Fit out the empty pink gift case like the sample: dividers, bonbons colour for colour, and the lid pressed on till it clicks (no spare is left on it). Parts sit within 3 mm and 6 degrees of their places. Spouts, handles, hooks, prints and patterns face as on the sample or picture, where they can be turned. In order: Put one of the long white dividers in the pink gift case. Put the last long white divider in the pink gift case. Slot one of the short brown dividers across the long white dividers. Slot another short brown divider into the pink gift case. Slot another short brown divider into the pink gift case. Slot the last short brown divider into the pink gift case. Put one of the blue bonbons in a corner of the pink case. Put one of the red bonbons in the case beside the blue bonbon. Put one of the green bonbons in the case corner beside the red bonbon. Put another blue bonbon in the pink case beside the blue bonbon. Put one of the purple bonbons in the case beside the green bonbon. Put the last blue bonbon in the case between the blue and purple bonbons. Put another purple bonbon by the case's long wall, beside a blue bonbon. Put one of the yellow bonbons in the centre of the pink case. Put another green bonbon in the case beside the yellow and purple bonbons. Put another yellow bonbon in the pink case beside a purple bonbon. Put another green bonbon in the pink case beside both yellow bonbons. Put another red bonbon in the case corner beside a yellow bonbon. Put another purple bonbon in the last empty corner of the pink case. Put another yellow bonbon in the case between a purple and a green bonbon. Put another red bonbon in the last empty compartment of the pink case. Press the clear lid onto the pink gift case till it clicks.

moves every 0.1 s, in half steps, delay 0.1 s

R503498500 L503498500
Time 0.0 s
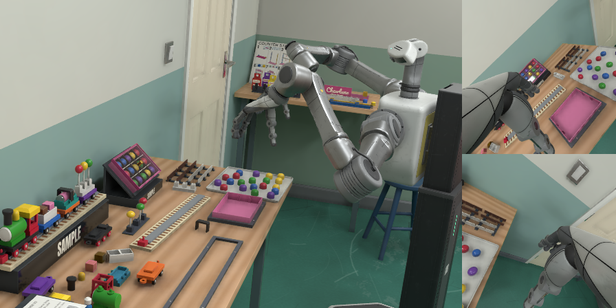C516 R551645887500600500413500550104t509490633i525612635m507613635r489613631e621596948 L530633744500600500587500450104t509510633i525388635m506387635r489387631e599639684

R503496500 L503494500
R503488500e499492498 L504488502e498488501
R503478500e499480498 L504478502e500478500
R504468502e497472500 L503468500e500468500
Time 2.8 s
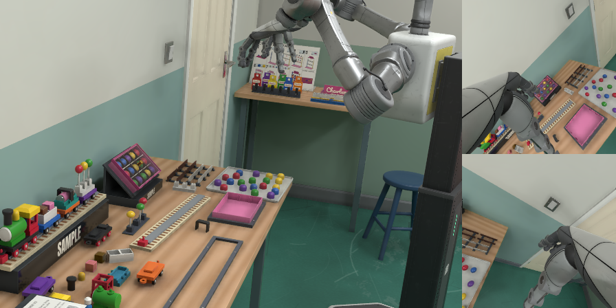C516 R551588887500600500413500550104t509490633i525612635m507613635r489613631e621539948 L530576744501600500587499450104t509510633i525388635m506387635r489387631e598583684

Re497492500
hold
L504496502
hold
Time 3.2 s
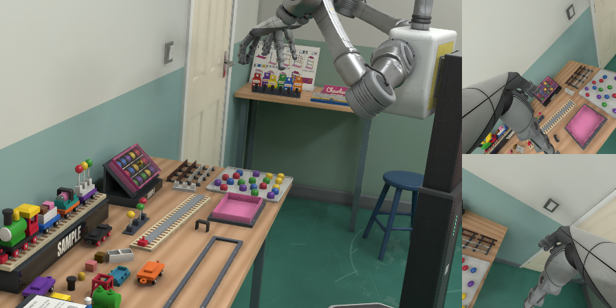C516 R551588887500600500413500550104t509490633i525612635m507613635r489613631e621538948 L530575744501600500587499450104t509510633i525388635m506387635r489387631e599581684

R503496500
hold
B500503501
B499509504
B499516508
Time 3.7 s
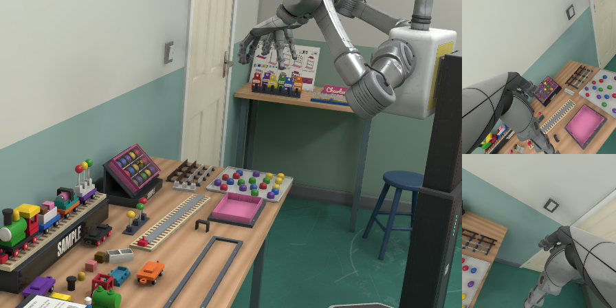C516 R551587886500600500413500550104t509490633i525612635m507613635r489613631e619538946 L530575744500600500587499450104t509510633i525388635m506387635r489387631e599581682

B499523512
B498530516
B497537519
B497543522
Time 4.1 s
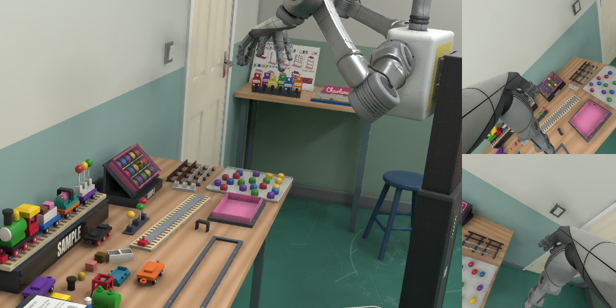C516 R543587871500600500411500546104t509490633i525612635m507613635r489613631e607538932 L528575728501600500589499454104t509510633i525388635m506387635r489387631e600582667

B496548524
B495551527
B495555529
B495558530
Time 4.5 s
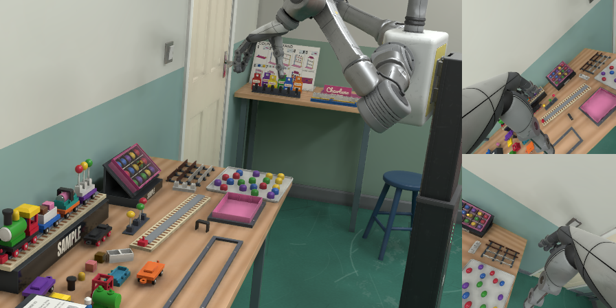C516 R530587841500600500408500539104t509490633i525612635m507613635r489613631e589538905 L527575697501600500592499461104t509510633i525388635m506387635r489387631e603582641

B495560530
B495560531
B495561532
B495560532
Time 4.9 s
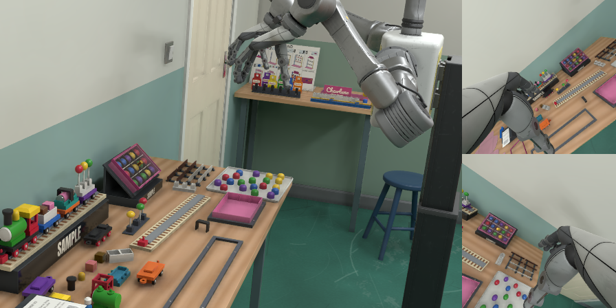C516 R518587803500600500405500530104t509490633i525612635m507613635r489613631e571538873 L528575659501600500595499470104t509510633i525388635m506387635r489387631e609581611

B495559530
B495556528
B496552527
B496548525
